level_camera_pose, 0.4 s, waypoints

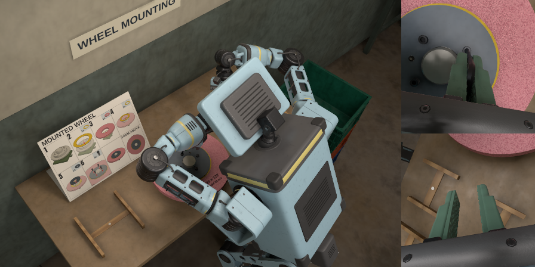R 197 1530 1253, 4 84 -54, -97 16 17, 24. L 40 1578 1065, -37 93 1, 3 0 100, 6. Base. Camera 1733, 5 81 58, 100 -6 0
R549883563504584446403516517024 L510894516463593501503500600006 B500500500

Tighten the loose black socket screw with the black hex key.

L509895516474597501504500600000
